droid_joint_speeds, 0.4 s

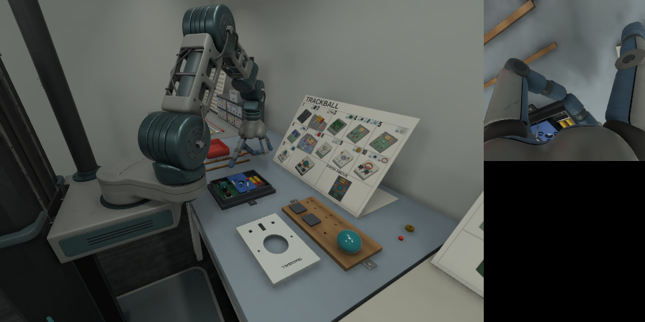R joints 45 -83 30 102 0 48 110, 494 129 845, 0 0 -100, 31 -95 0, 2, tips 0 -10 127, 110 0 149, 0 11 127, -115 0 146. Torso joints 550. Base. Camera 122 -572 1224, 37 81 -45, 90 -43 -2

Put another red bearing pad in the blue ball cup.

[0.40, -0.36, -0.57, 0.67, -0.02, -0.09, -0.71, 1.00, 0.000, 0.000, 0.000, 0.000, 0.000, 0.000, 0.000, 0.000, 0.000, 0.000, 0.000, 0.000, 0.000, 0.000, 0.000, 0.000]
